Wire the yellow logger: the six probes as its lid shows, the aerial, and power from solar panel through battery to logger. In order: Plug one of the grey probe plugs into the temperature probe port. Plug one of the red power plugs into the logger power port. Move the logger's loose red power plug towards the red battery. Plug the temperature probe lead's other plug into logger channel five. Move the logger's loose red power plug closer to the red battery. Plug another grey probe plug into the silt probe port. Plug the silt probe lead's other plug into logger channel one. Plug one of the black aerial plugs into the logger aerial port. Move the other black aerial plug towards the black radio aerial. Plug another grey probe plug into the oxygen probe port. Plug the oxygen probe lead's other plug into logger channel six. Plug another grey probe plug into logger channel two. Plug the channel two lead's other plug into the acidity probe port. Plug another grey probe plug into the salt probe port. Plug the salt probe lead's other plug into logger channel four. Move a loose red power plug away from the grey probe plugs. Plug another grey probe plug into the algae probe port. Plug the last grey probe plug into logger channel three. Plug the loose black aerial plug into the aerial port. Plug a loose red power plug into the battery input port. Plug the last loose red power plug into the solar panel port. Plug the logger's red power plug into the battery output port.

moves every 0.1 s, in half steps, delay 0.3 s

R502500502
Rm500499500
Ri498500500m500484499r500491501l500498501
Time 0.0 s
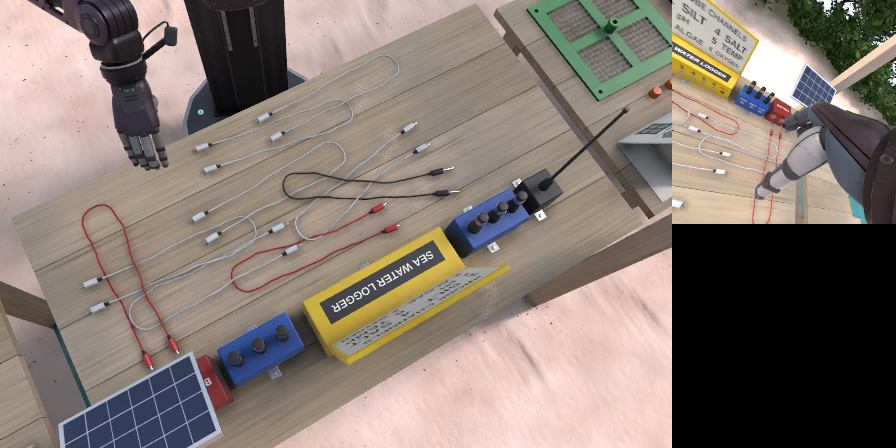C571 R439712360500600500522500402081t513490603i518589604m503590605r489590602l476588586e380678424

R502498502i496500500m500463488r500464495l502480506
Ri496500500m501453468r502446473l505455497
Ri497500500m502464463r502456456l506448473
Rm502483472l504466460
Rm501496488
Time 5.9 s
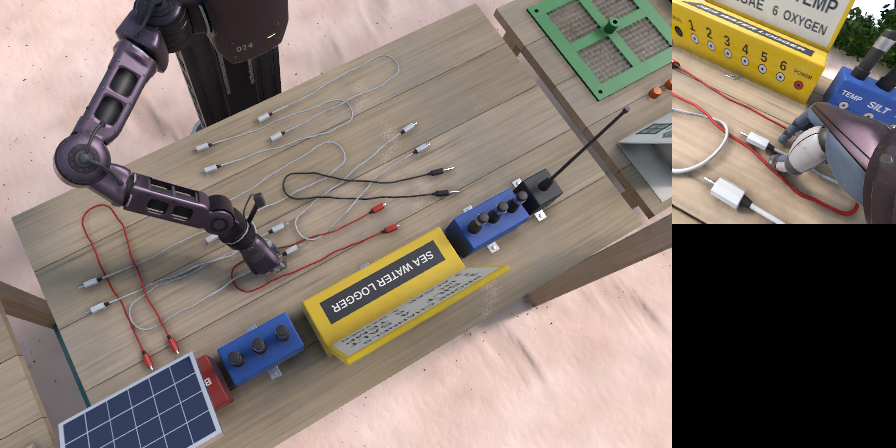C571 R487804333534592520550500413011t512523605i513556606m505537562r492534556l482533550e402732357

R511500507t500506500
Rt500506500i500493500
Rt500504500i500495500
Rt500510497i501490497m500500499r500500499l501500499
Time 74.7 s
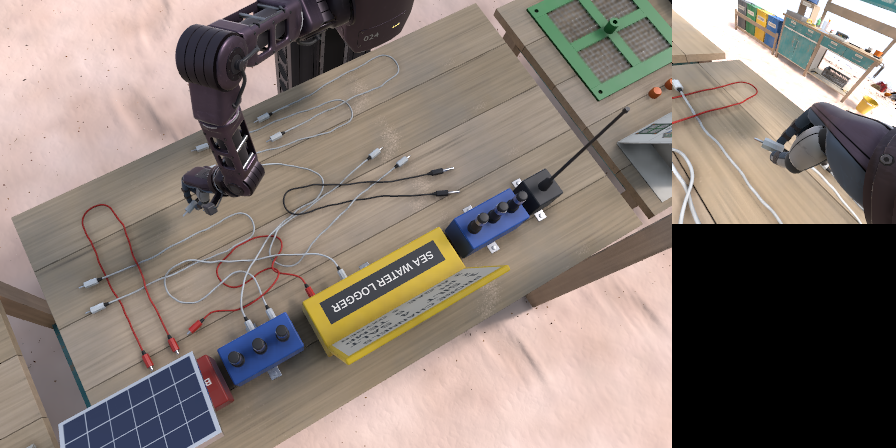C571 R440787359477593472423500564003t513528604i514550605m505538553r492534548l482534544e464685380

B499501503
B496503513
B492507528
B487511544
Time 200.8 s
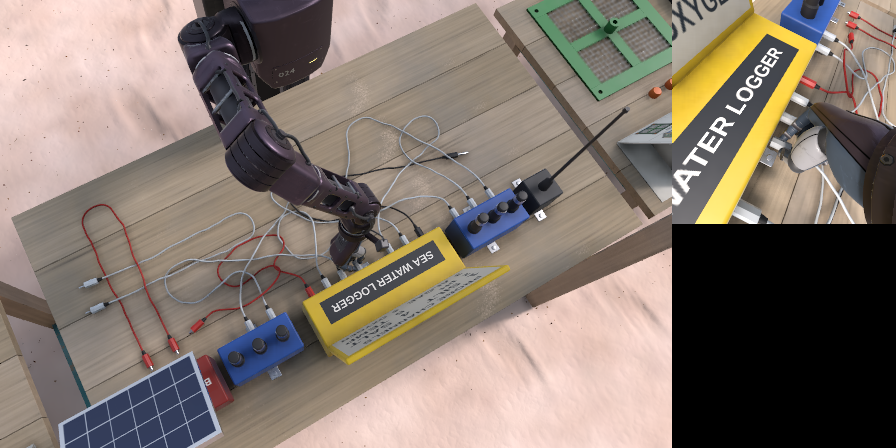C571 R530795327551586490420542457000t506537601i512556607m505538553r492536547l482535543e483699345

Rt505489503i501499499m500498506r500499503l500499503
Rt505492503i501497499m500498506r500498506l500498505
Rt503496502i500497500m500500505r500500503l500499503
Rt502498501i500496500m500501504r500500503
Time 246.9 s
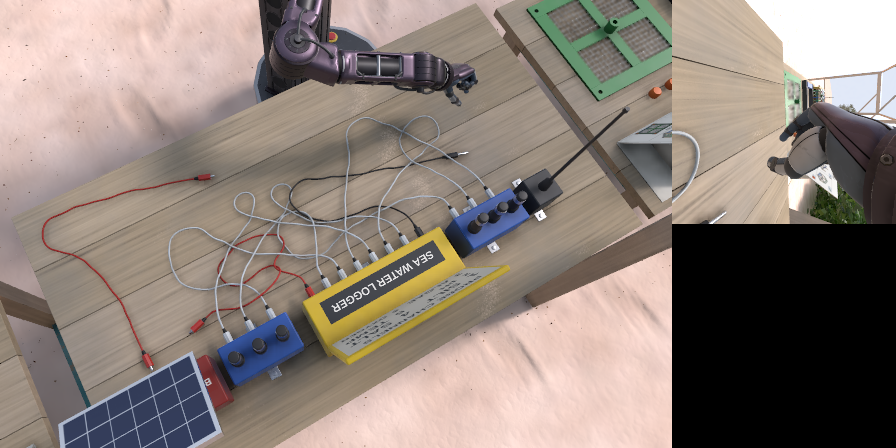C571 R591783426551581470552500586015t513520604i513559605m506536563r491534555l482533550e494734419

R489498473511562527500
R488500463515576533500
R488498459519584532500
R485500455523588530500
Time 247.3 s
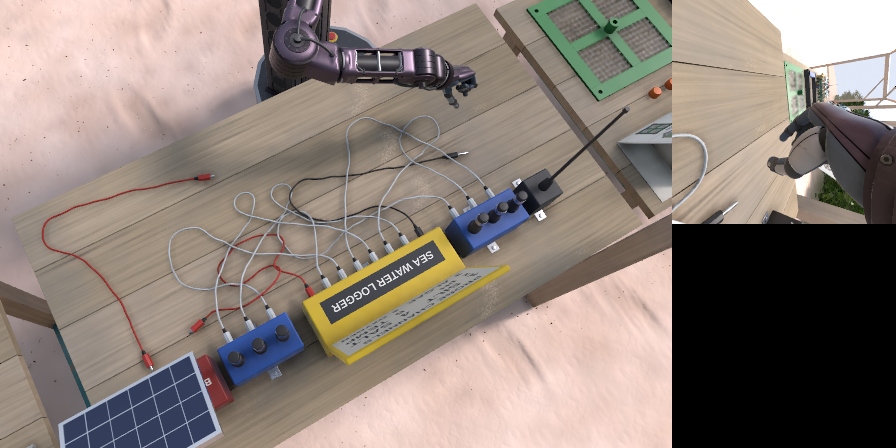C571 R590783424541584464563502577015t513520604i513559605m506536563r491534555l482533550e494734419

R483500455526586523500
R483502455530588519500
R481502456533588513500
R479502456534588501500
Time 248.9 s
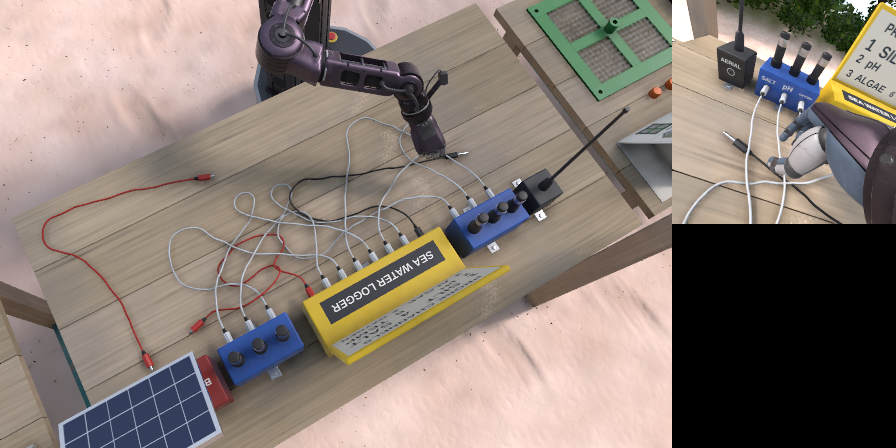C571 R574787394531594512532502405015t513520604i513559605m506536563r491534555l482533550e487733421

R504504502
hold
hold
hold
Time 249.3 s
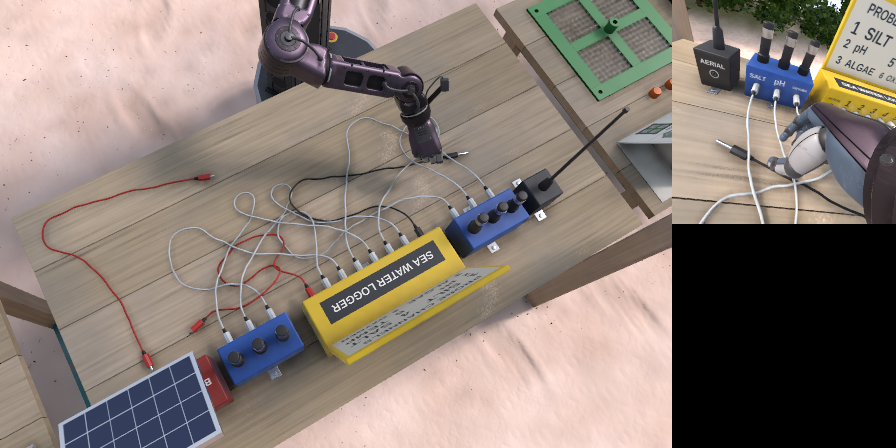C571 R576791393537593508521500402015t513520604i513559605m506536563r491534555l482533550e489734421

hold
hold
R498498502
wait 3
R513506507t500502500i500498500
R527512509t501510498i501490498m500500498r500500499l501500499
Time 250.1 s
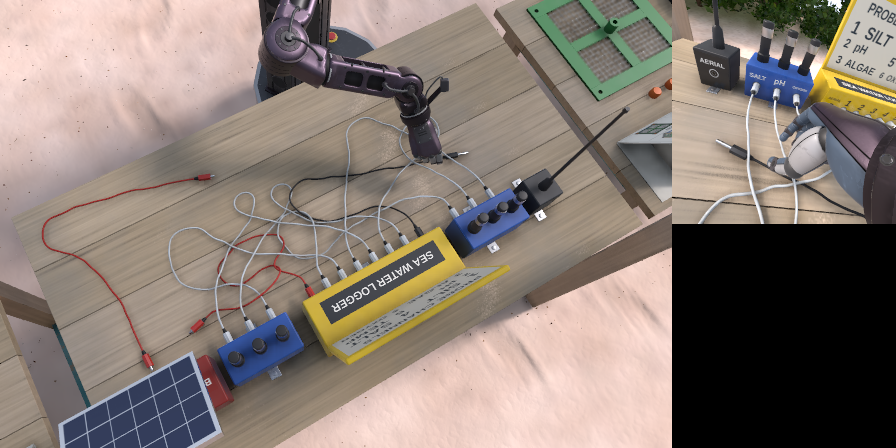C571 R575791393537593508522500402015t513520604i513559605m506536563r491534555l482533550e489734421

R546520516t500503500i500497500m499500500r501500500l501500500
R556526519t500511497i501489497m500500498r500500498l500501498
R562530522t499496501i499504501m500500501r500500501l500500501
R560530520l500500501
R546530516r500500501
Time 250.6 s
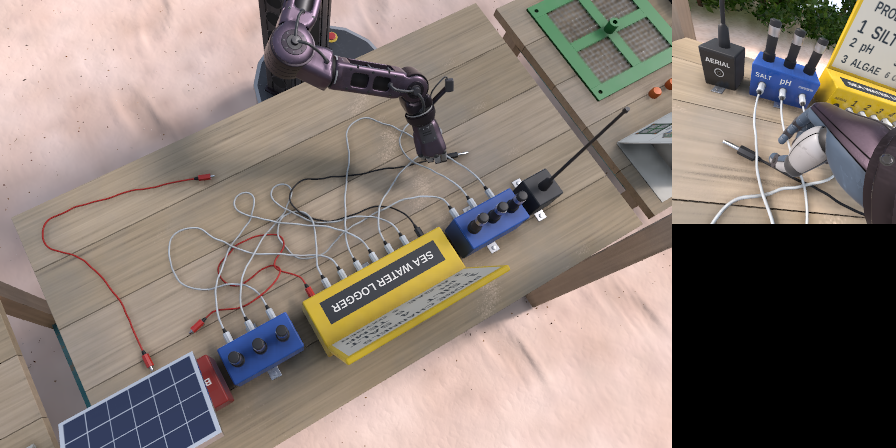C571 R580793394537593508522500402006t513526603i513553604m505536561r492534555l482533550e493736420

R529532511
R515528507
R509520505
R498510502
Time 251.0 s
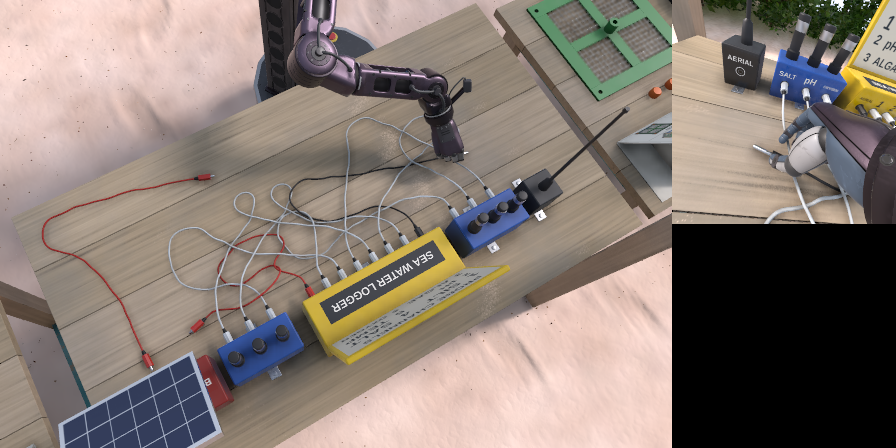C571 R591799398536593508522500402011t512523604i513556605m505536562r492534556l482533550e504742419

R490504499
R482500498
R478500498
R478500496
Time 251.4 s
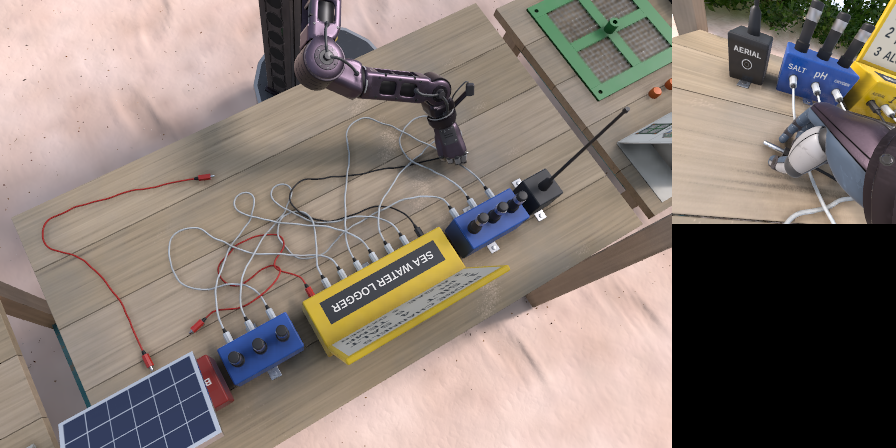C571 R593804398537593508522500402012t513522604i513557605m505536562r492534556l482533550e507744419

R478500496
R480500498
R484500498
R490500499
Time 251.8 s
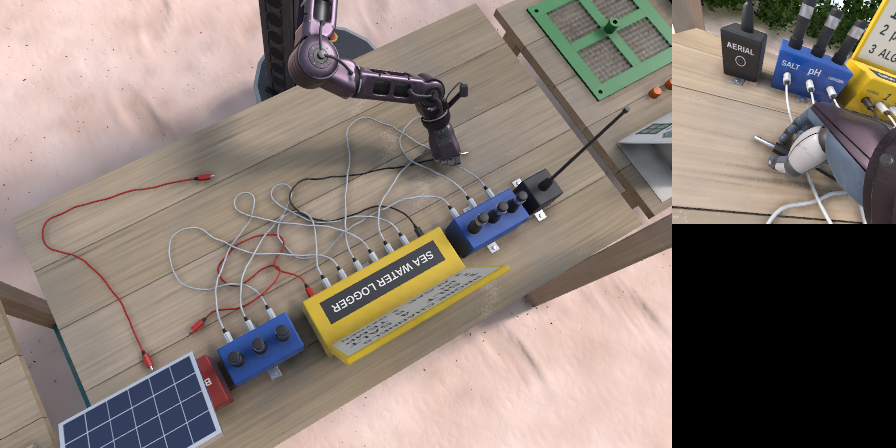C571 R589804398537593508521500402012t513522604i513557605m505536562r492534556l482533550e503743419

hold
hold
Rt499505500i500496500
hold
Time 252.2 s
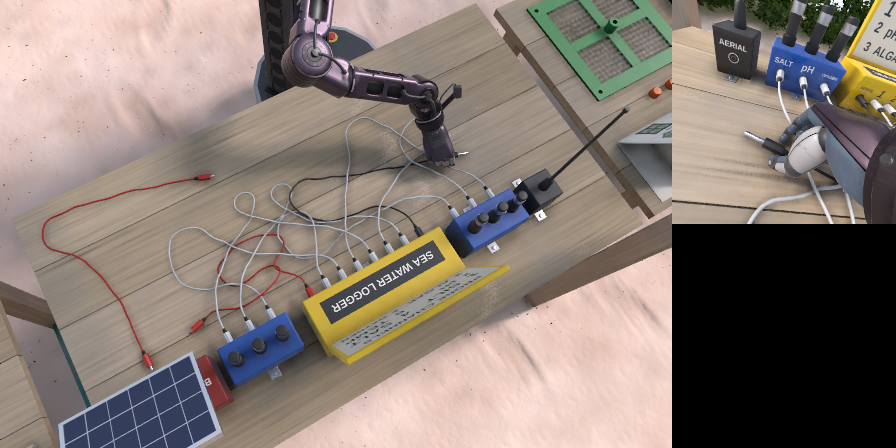C571 R586804397537593508522500402012t513522604i513557605m505536562r492534556l482533550e500742419

Ri500495500
Rt500504500i501495500
Rt500504500i501495500
Rt500505500i501495500
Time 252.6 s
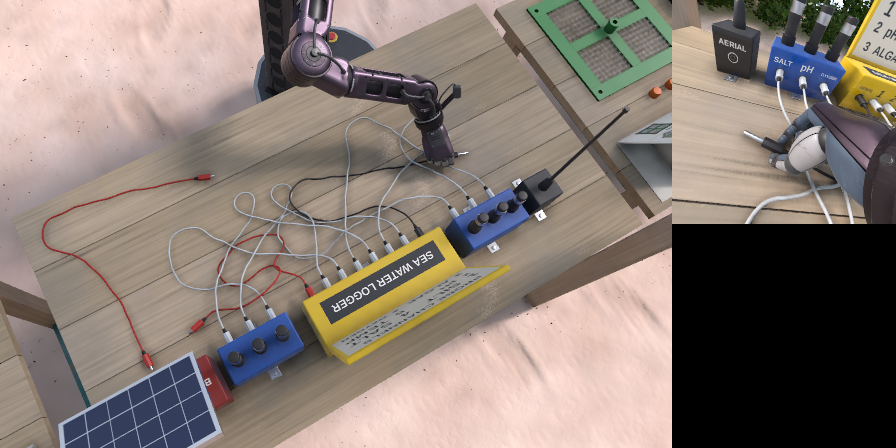C571 R586804397537593508522500402007t513525604i513554605m505536562r492534556l482533550e500742419

Rt500505499i501495499
R502502502t501515495i502486495m500500498r500500498l500500498
Rt502524491i504477490m500500497
Rt502526489i504475488r500500497l501500498
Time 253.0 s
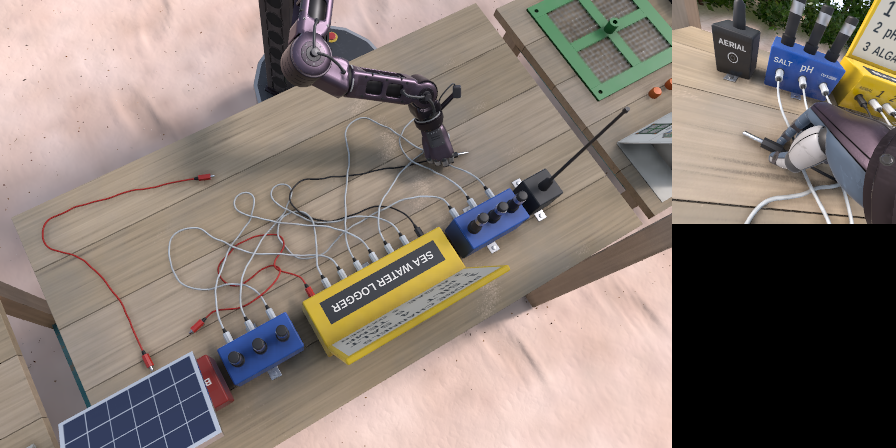C571 R586804397537593508522500402004t513527605i513550606m505536562r492534556l482533550e500742419

Rm500500497l501500498
R504502502m500500497r500500498
R508500503r500500498l500500498
R517500506m500500497r500500498l500500498
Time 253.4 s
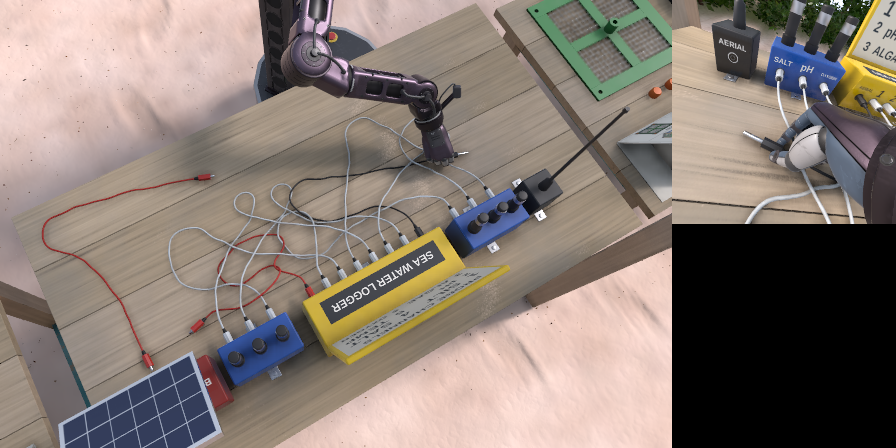C571 R586804397537593508522500402002t514528605i514548606m505537560r492534553l482533548e500742419

R523500508
R527500511t503523491i504478490m500500497r500500498l500501498
R527498511t503525489i504476488r500500498
R529498511m500500498l500501498
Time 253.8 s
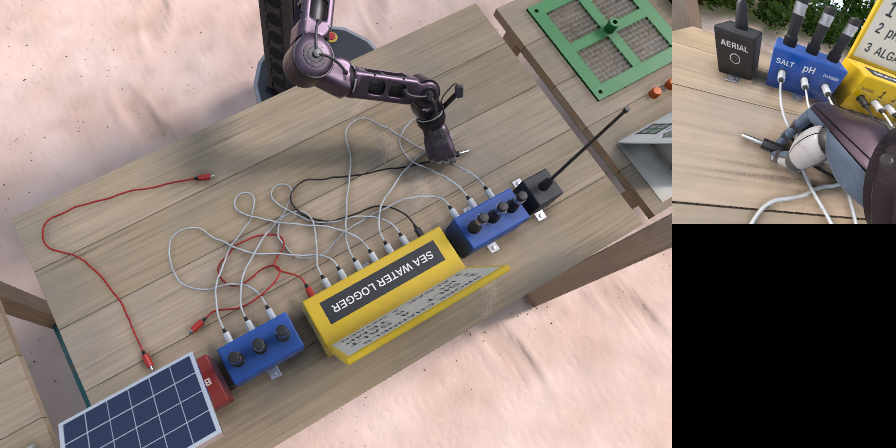C571 R588804397537593508521500402001t512529605i514549606m506537556r492534551l482533546e501743419

R527492509t503521491i504479490m500501498r500501498
R523476508t503514495i503485494l500501499
R515454507t502512497i502488496
R509434505r499501499
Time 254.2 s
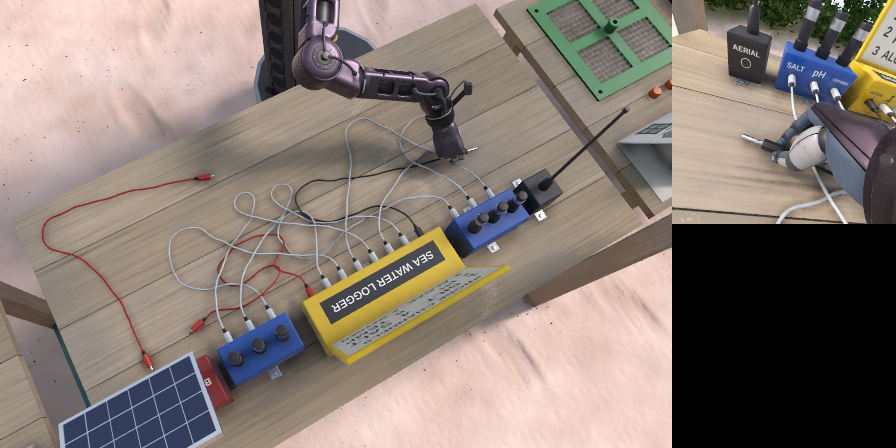C571 R593804399536593508522500402002t511529604i513549606m506537554r492534549l482534544e506744419

R502424504t502513496e493470495
R500436502r500501499e493470495
R500454502
R500476502
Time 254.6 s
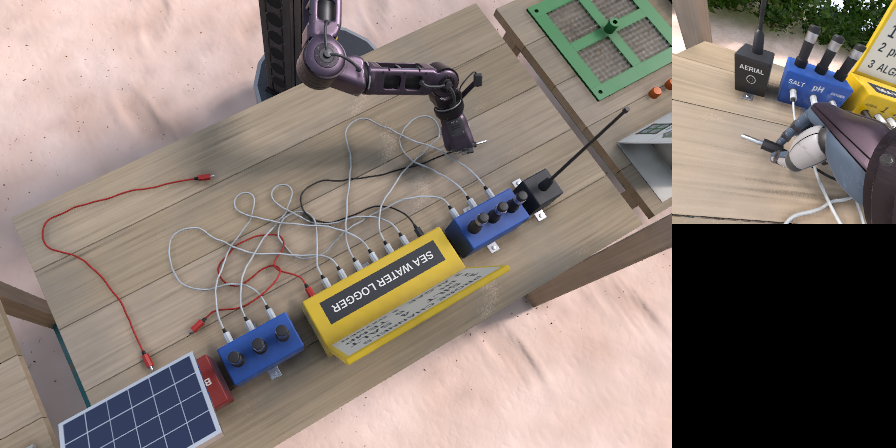C571 R596795400537593508521500402003t512528605i514549606m506538552r492535547l482535543e507743419

hold
hold
hold
hold
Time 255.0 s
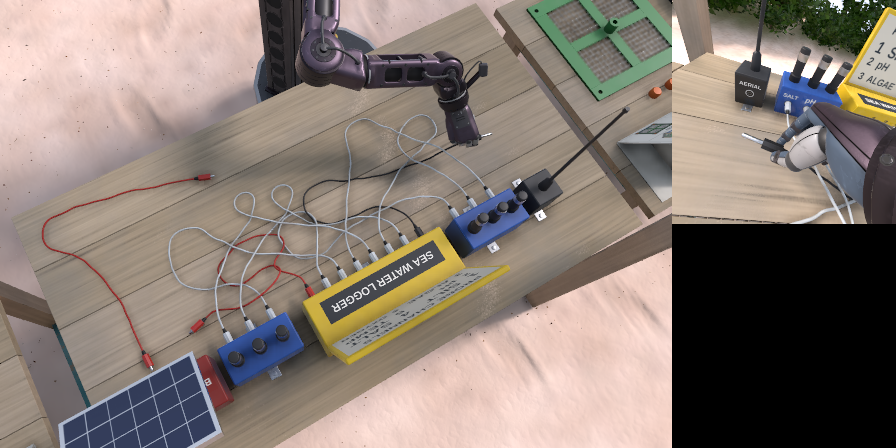C571 R596787400536593508522500402003t512528605i513550606m506538552r492536547l482535543e507738418

B501501500
B505509499
B513523498
B521537497
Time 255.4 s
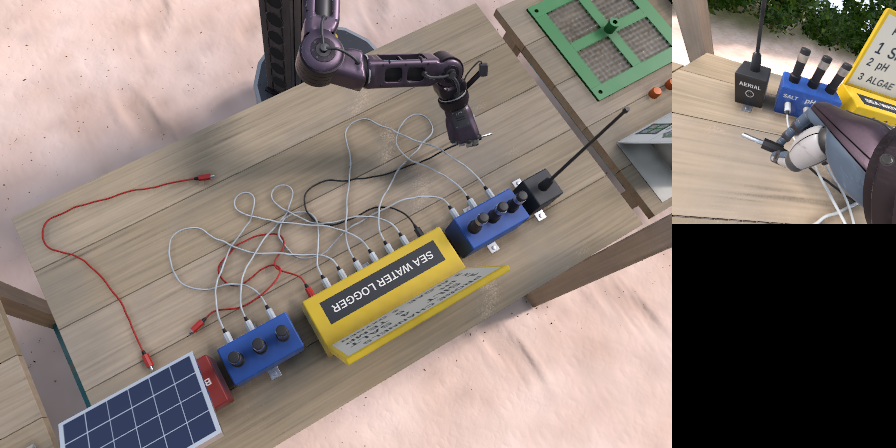C571 R596787400537593508522500402003t512528605i513550606m506538552r492536547l482535543e507738418

B525544497
B524544498
B519536498
B512522498
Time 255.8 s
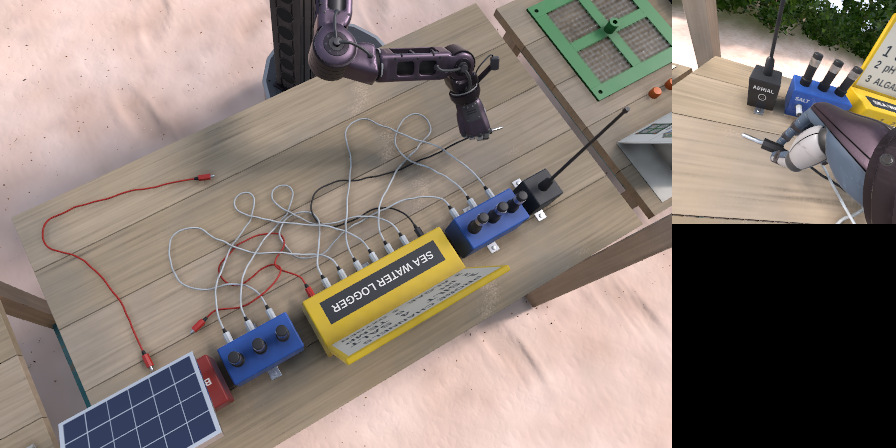C571 R605786406537593508521500402003t512528605i513550606m506538552r492536547l482535543e514738423

hold
hold
R496500498
hold
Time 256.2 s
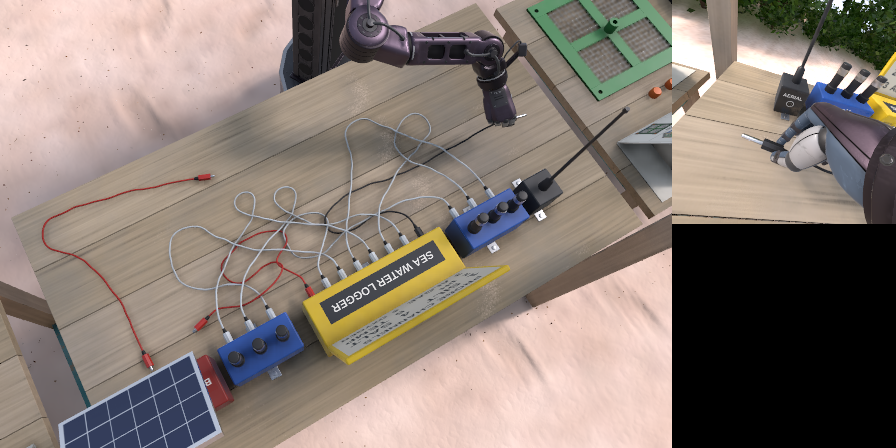C571 R618787413536593508520500402003t512528605i513550606m506538552r492536547l482535543e528738431

hold
hold
hold
hold
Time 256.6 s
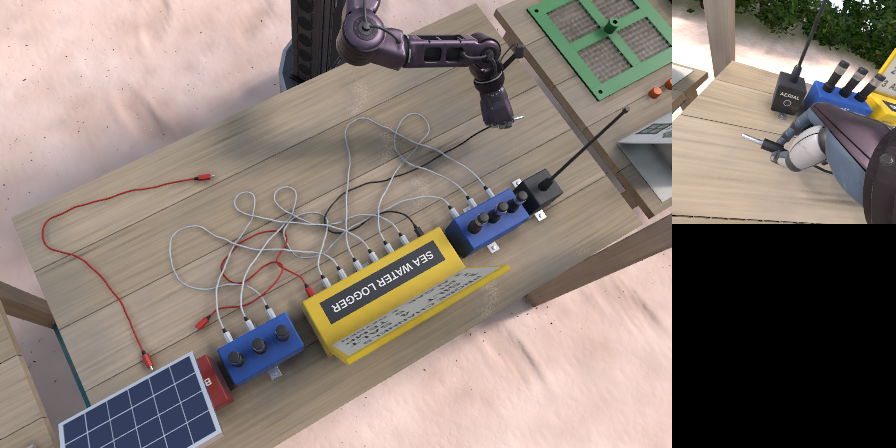C571 R616787412537593508520500402003t512528605i513550606m506538552r492536547l482535543e528738431

R500498498504512500500
R499498494508524501500
R499498486516546500500
R498500482522564500500e542496498
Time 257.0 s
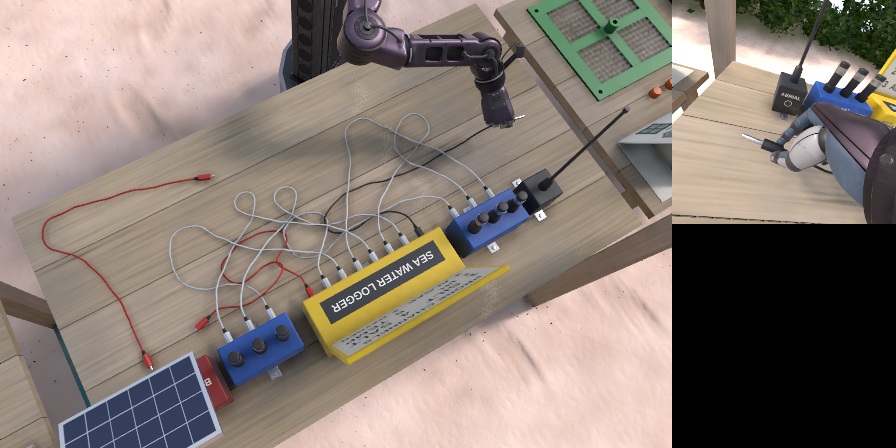C571 R617787412537593508520500402003t512528605i513550606m506538552r492536547l482535543e528738431

R498500476526578497500e550480497
R497498474525584493500t502513496i502485495r499501500e554462497
R497498472525586489500t502516494i503483493e550452499
R497500474525584485500t503518493i504481492e548456501
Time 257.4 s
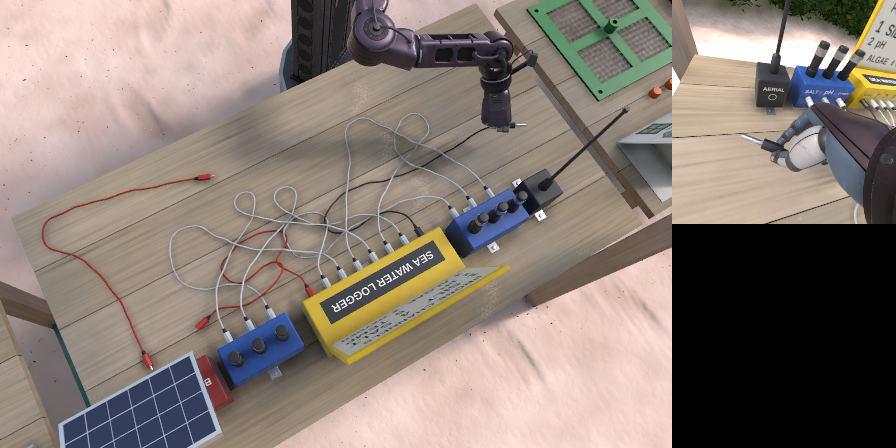C571 R616787409539592506487512402003t512528605i513550606m506538552r492536547l482535543e533739431

R500504476522580484500t503521492i504479490e543468504
R500510476518574482500t504523491i505478490e539478504
R504516476511556487500t504525489i505476488e535486505
R507520473505536491500t504522491i504479490e533490505
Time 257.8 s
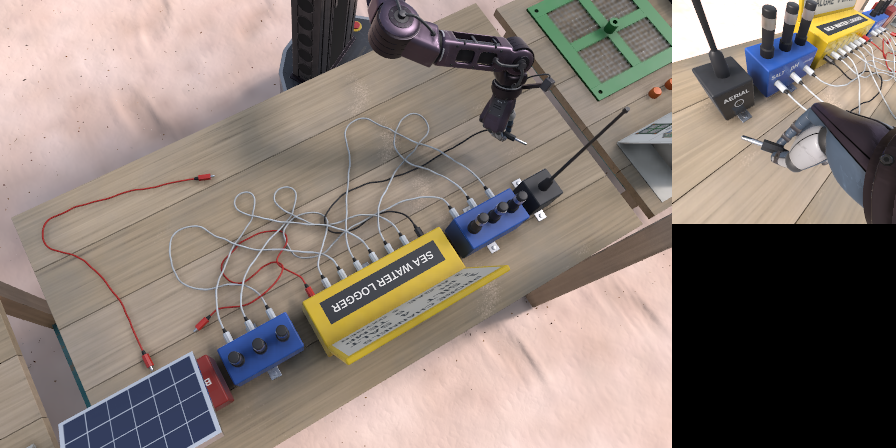C571 R616787403548588497438531428002t511528605i513549606m506538552r491536547l482535543e543731431

R512526475504518496500t503515495i502486494e535498507
R514528477t503512497i502488496e533500507
R510524483
R507514489
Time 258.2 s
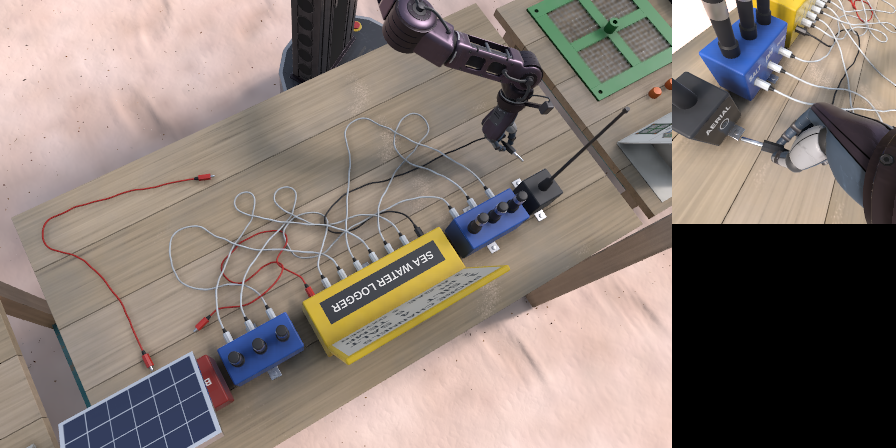C571 R618791397552584487421542455002t511529604i513549606m506538552r491536547l482535543e550728432

R504506496
hold
hold
hold
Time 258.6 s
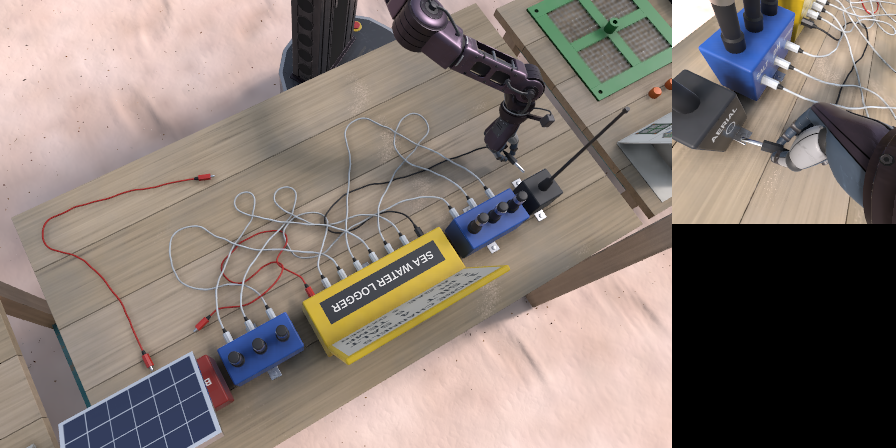C571 R620795394552584487421542456003t511528605i513550606m506538552r491536547l482535543e555728433

hold
hold
R498496502
hold
Rt504513496
R498498504
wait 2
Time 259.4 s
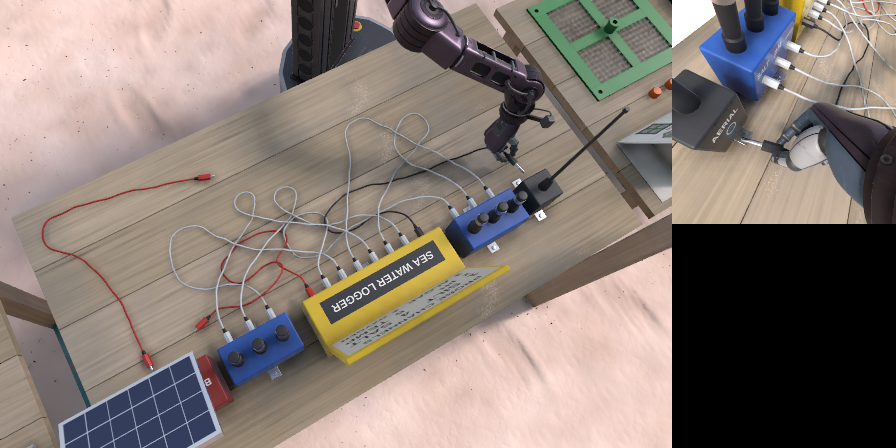C571 R620795393552584487421542456003t511528605i513550606m506538552r491536547l482535543e556729433

R503500492498506500500
R506502483500512500500
R508502481500512500500
R509500487
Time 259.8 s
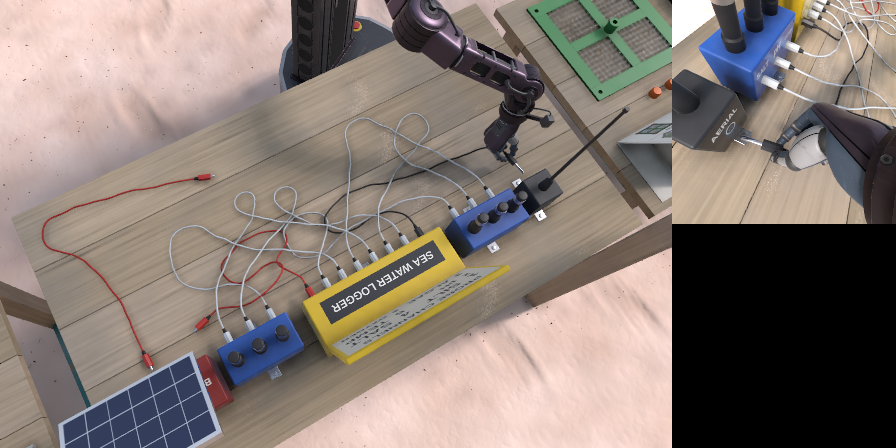C571 R619795394552584487421542456003t512528605i513550606m506538552r491536547l482535543e556729433

R507498491
R507498493
R508498495
R508498497
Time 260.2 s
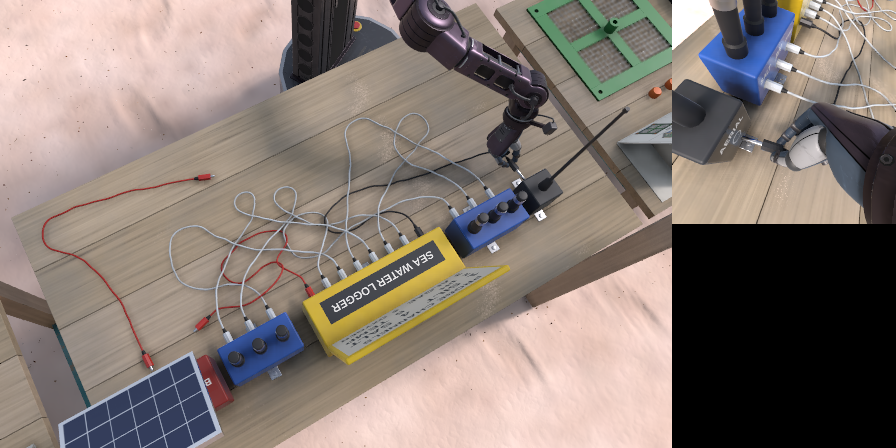C571 R621796390551584483418542461003t512528605i513550606m506538552r491536547l482535543e560730435

hold
R504496502
R506498497
R507498493
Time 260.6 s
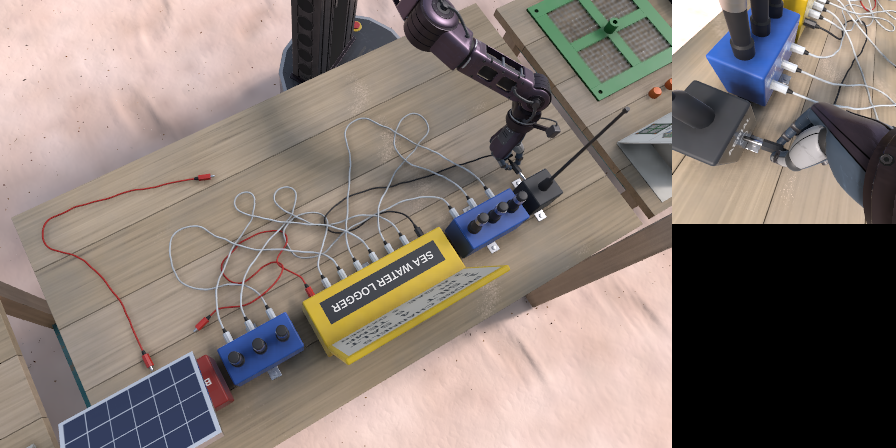C571 R622796388551584483418542461003t512528605i513550606m506538552r491536547l482535543e562731436

hold
hold
Rt503514495i503484494
Rt503517494i503482493
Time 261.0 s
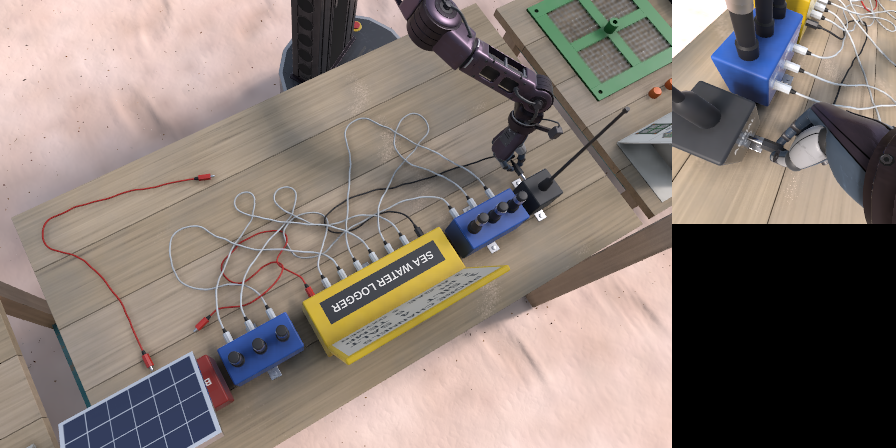C571 R623796387551584483418542461003t512528605i513550606m506538552r491536547l482535543e564731436

Rt503519493i503479491
R500498500492504497500t504528487i505471484m500500501
R502500500481510492500t506536479i508463475
R504500498475512486500t506537478i507462474
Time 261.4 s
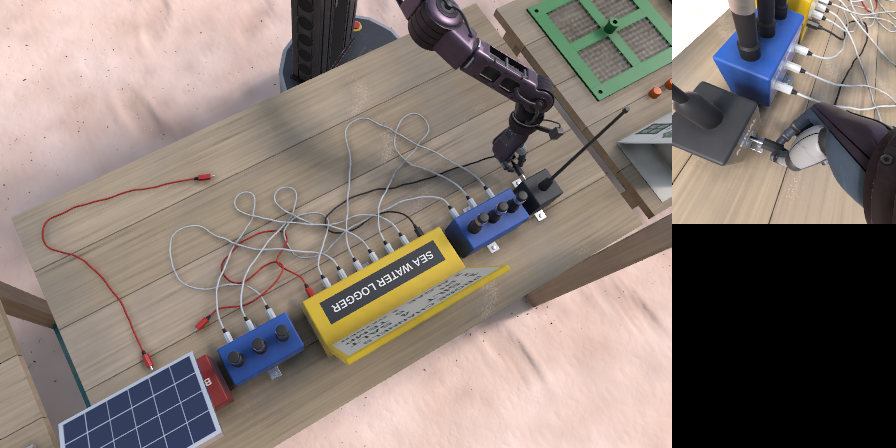C571 R624796387551584483418542461002t512529605i514550606m506538552r491536547l482535543e564732437

R506500499475510486500i508463475
R513504505479508490500t508536479e490528499
R512500499479508494500i509461474m500500499e488560503
R513496489479506508500e515558513
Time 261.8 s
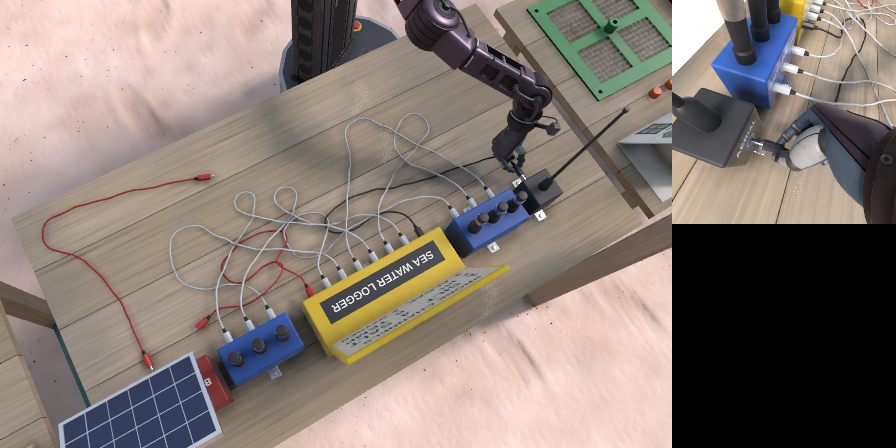C571 R624796387553580473418542461001t511530604i513550606m506538553r491536547l482535543e562731436

R516494482476504524500t507533480
R525494487475502535500
R525494489477500534500
R523494486484500524500
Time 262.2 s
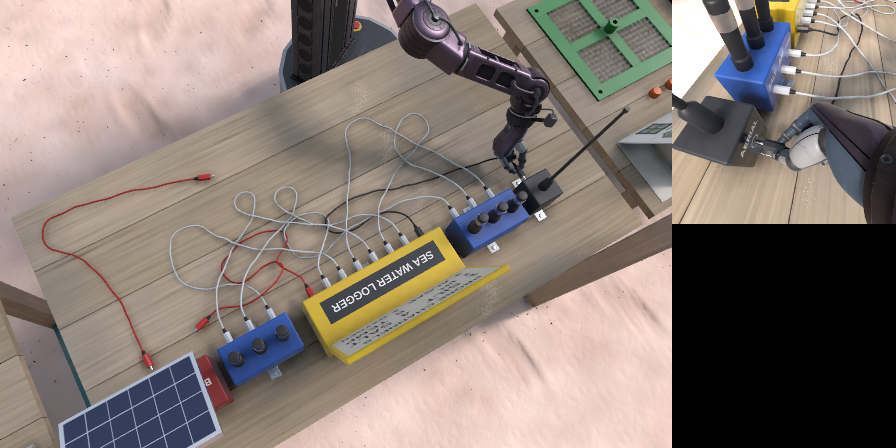C571 R625796386552575458416536460000t511532604i513551606m506538553r491536547l482535543e564740438

R517498484493498509500t511530483i510458473
R511498485505498487500
R507498487513498471500
R505498487518498460500
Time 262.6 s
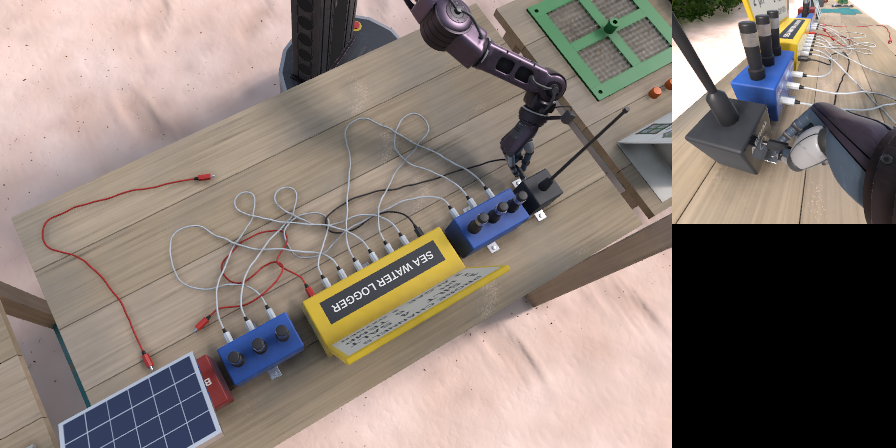C571 R627795384536578450410515458000t508534602i512554606m506538552r491536547l482535543e574742443

R505500489518498460500e451490473
R507498489511498473500
hold
R511498493t510533480i509459474
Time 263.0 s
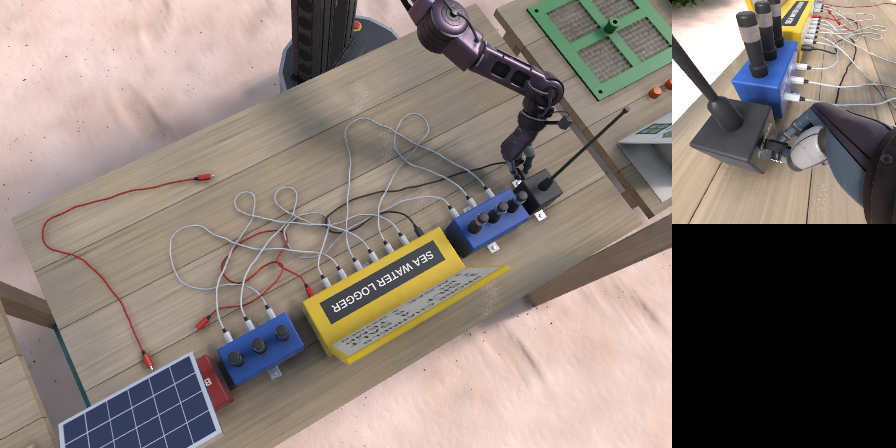C571 R628795383547576455413530460000t508534603i513553606m506538552r491536547l482535543e570741440

hold
hold
R504498500t506518493i504476491
R496498504498500500500t501500500i500499500
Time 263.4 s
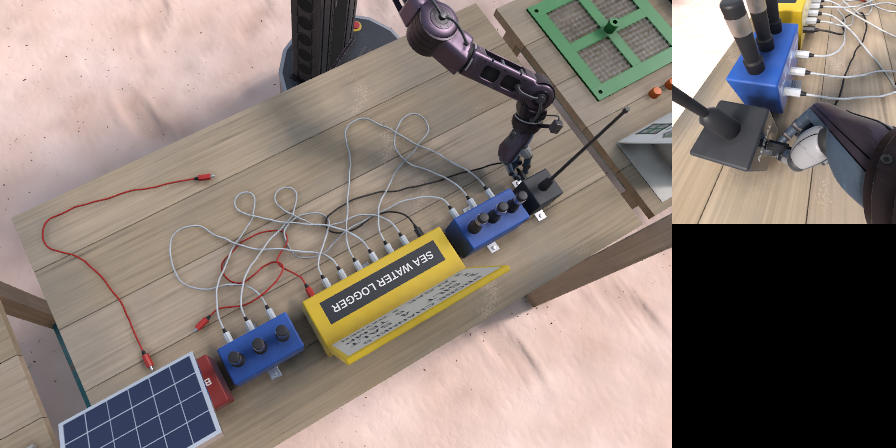C571 R628795382555573459417541462000t507534603i513553606m506538552r491536547l482535543e565740438

R496498504t500498500i499502500
R498496504500500500500t500496499i499504499
R497486508504498502500t501490500i499508499m500500502r500500501l500500501
R493474515506496503500t504488501i500507499m500499506r501497503l500499503
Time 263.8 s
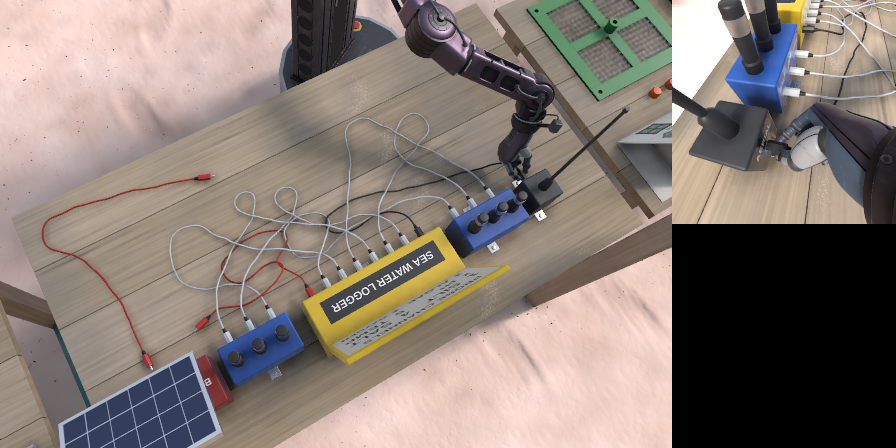C571 R627795383555573459417541462001t507532603i513554607m506538552r491536547l482535543e564740437

R483460530511492505500t505491502i500503500m500499507r500499504l500499502
R474454545515492507500t504496501i500499500m500499506r500498504l501499504e460456480
R468452558517492506500i500497500m500500504r500500505l500500503e458438478
R464458566515492507500t501500500m500500503e458432482
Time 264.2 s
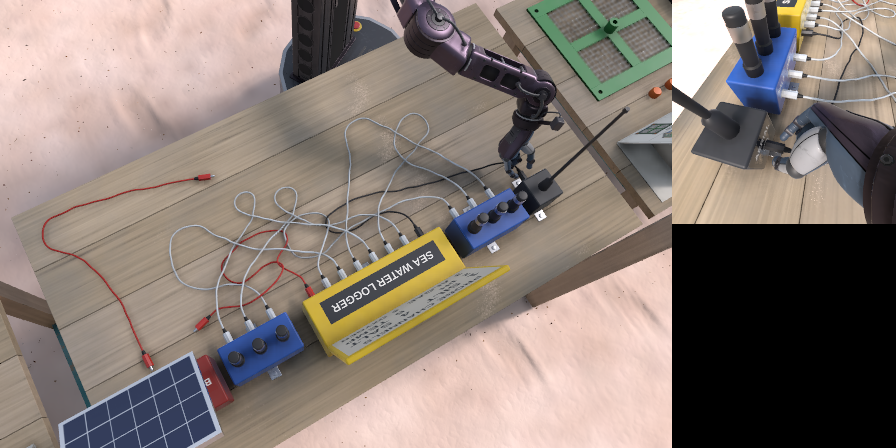C571 R627792384555575462417541462014t509522603i512561606m506537556r492535549l482534545e563738437

R467470556513494507500
R476478541509496505500r500500502l500500501e480458496
R488494521e492478499
Rl501499502
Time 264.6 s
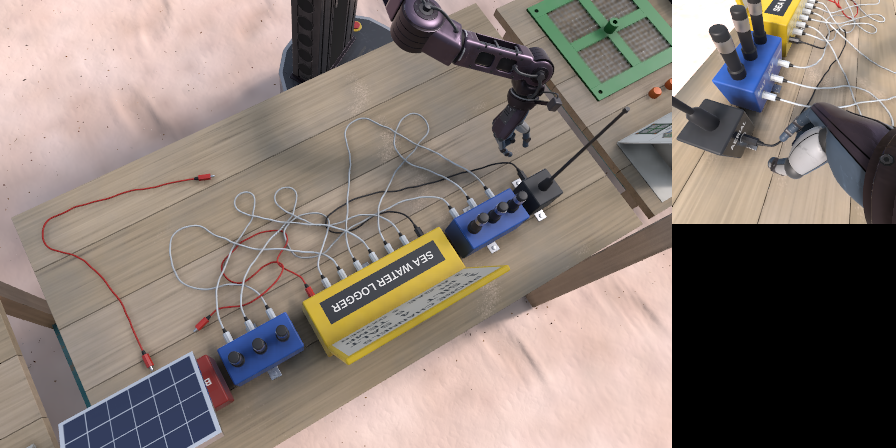C571 R620784395553580473418541461015t512520604i512559606m506536561r492534554l481534548e554729433

R500498502502500500500
hold
hold
B500498499
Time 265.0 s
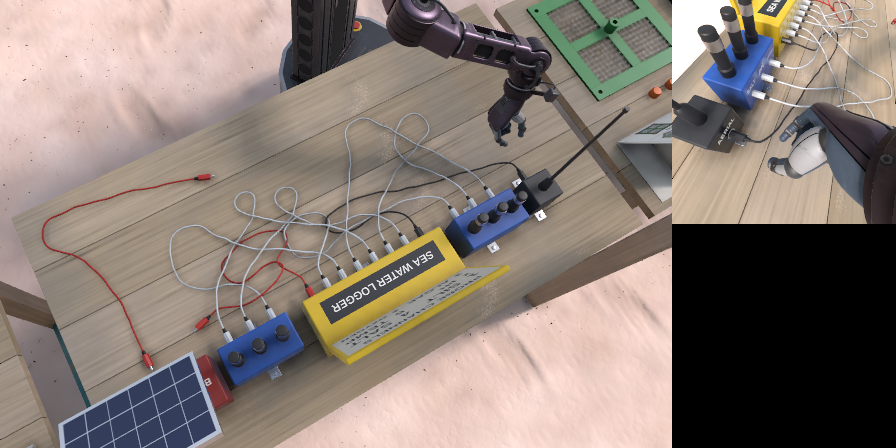C571 R618783399552582475418541461015t512520604i512559606m506536562r492534556l482533550e551723432

B500494497
R498498502 B500488493
B500481489
B501474485
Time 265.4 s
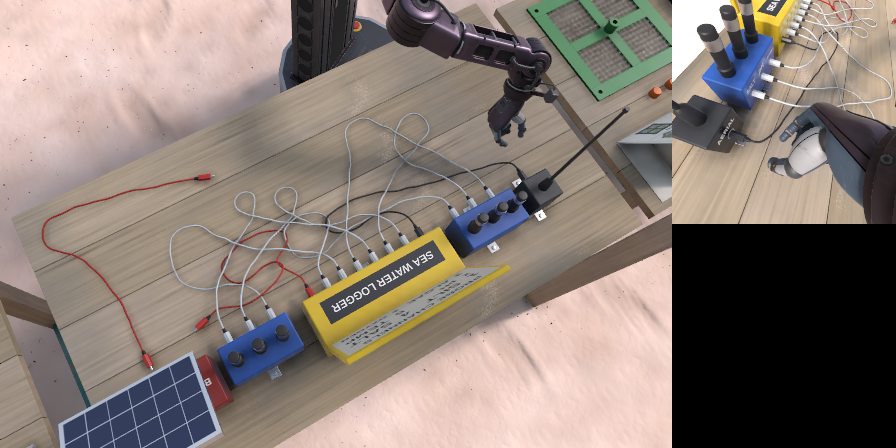C571 R618783398552582476418541461015t512520604i512559606m506536562r492534556l482533550e551723432

B501468482
B500462479
B500457476
B500452473
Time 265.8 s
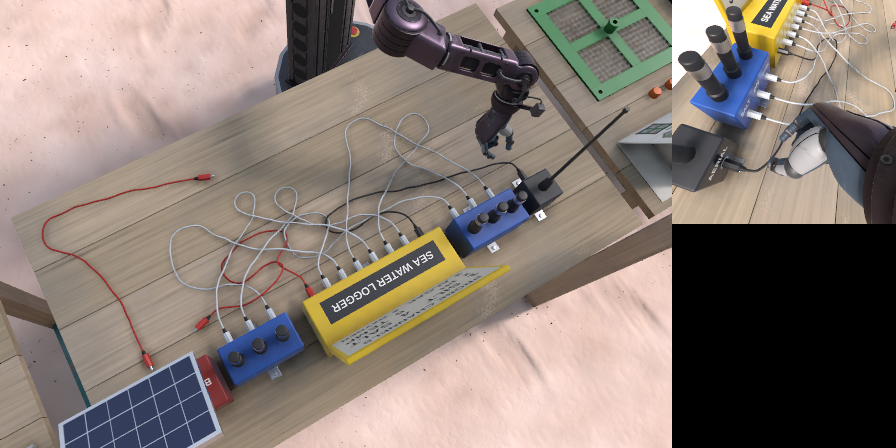C571 R608783388551582474416541464015t512520604i512559606m506536562r492534556l482533550e544723426

B500448470
B500443468
B500440465
B500438464
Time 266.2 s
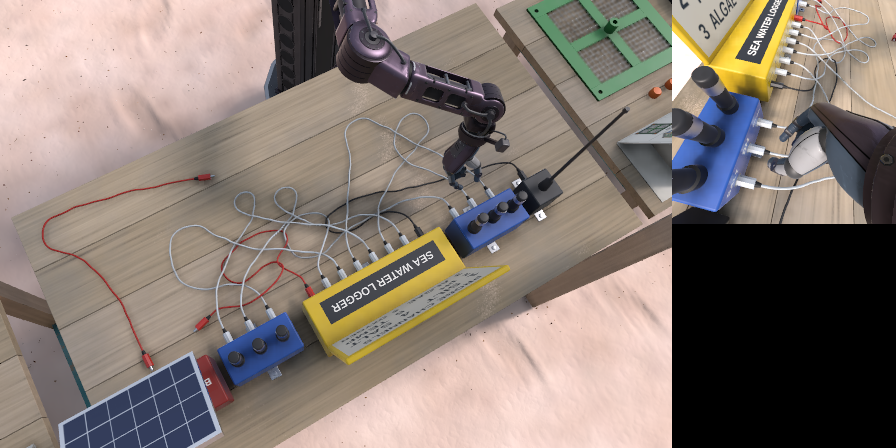C571 R587783368549582470414541470015t512520604i512559606m506536562r492534556l482533550e527723411

B499436464
B499435464
B499434462
B500435462
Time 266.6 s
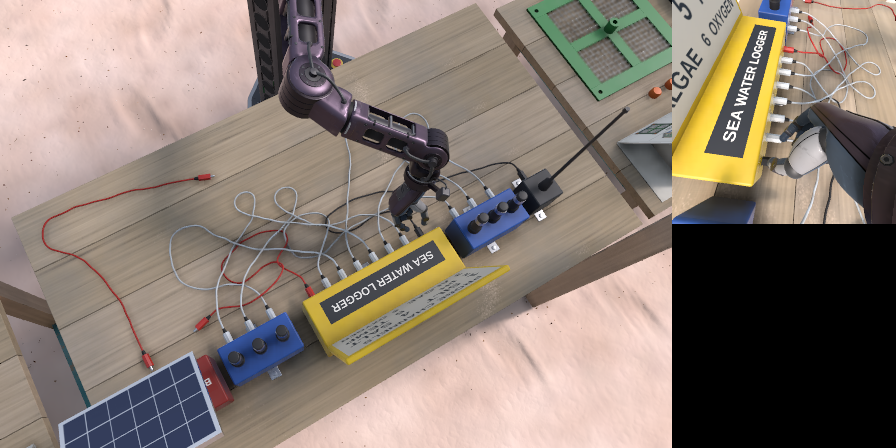C571 R555783343546582466411541479015t512520604i512559606m506536562r492534556l482533550e500723392

B500435463
B500436464
B500439465
B500443467
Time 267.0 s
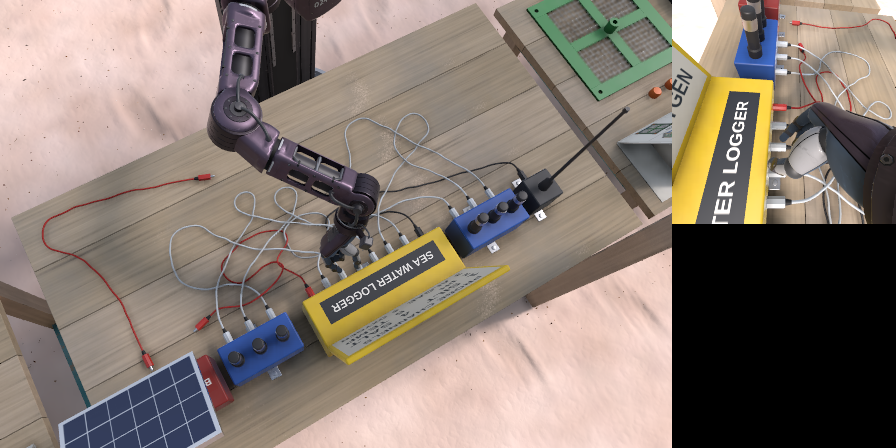C571 R518783320542582461410541489015t512520604i512559606m506536562r492534556l482533550e469723375

B500445469
B500449471
B500454474
B500460477
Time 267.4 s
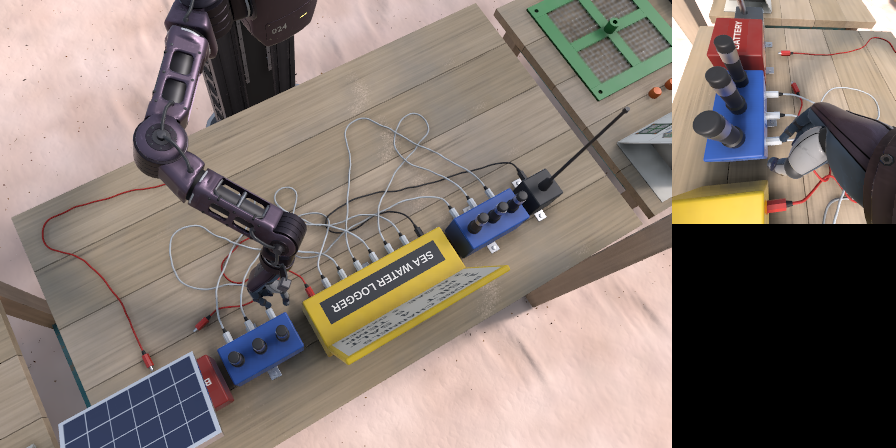C571 R482783302538582457409541498015t512520604i512559606m506536562r492534556l482533550e438723361

B500465480
B500471483
B500477487
B501484491
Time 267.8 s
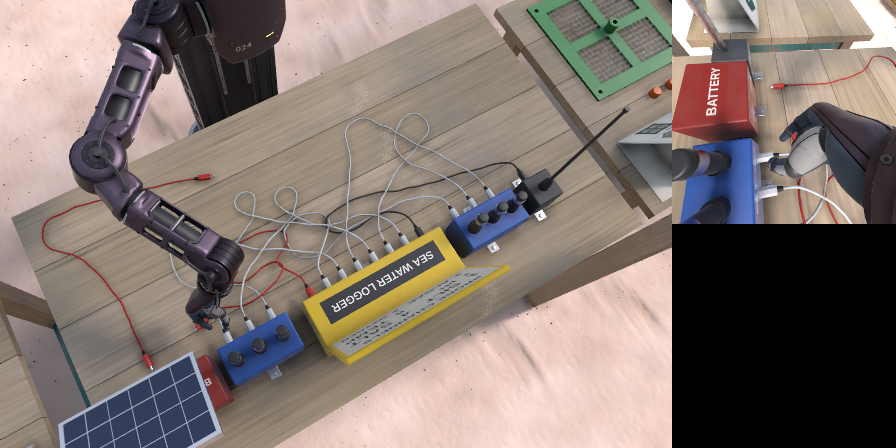C571 R454783291535582454409541504015t512520604i512559606m506536562r492534556l482533550e413723353

B501491495
hold
hold
hold
